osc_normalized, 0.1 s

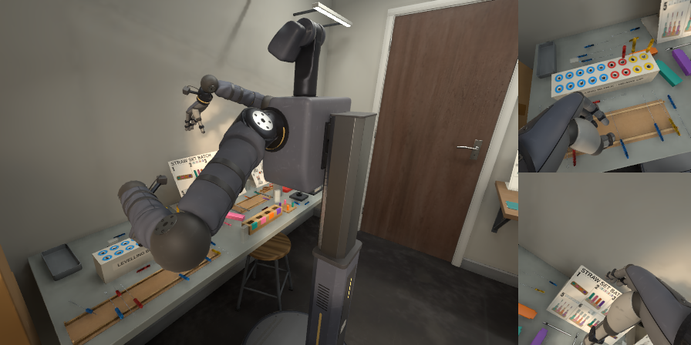R 586 38 438, 0 0 -100, 100 0 0, 96, tips 15 -12 123, 21 106 124, 4 106 125, -13 107 122, -28 104 102. L 316 381 144, -29 -41 -86, -91 -15 38, 6, tips 15 -32 125, 16 -63 126, 7 -44 74, -9 -40 66, -21 -39 59. Base. Camera -343 685 603, 61 -73 -32, -76 -65 1

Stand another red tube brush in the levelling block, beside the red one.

[0.000, 0.000, 0.000, 0.000, 0.000, 0.000, -1.00, 0.000, 0.000, 0.000, 0.000, 0.000, 0.000, 0.000, 0.000, 0.000, 0.000, 0.000, 0.000, 0.000, 0.000, 0.000, -0.036, 0.047, -0.007, -0.049, -0.031, -0.142, 0.87, 0.000, 0.000, 0.000, 0.000, 0.000, 0.000, 0.000, 0.000, 0.000, 0.000, 0.000, 0.000, 0.000, 0.000, 0.000, 0.000, 0.000, 0.000]
